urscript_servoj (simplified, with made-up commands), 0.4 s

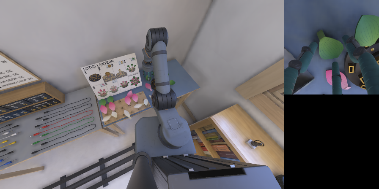R joints -14 9 47 102 -17 35 156, 603 60 18, 3 -6 -100, 45 -89 7, 63. Torso joints 692. Base. Head -4 61. Camera 5 163 760, 48 -3 -87, -7 -100 0
servoj([-0.2525, 0.1489, 0.8126, 1.7773, -0.2890, 0.6177, 2.7268])
rq_move(129)
set_torso([0.692])
set_base([0.000, 0.000, 0.0000])
set_head([-0.0703, 1.0656])

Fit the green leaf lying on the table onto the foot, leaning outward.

servoj([-0.2552, 0.1539, 0.8360, 1.7774, -0.2862, 0.5852, 2.7398])
set_head([-0.0726, 1.0647])
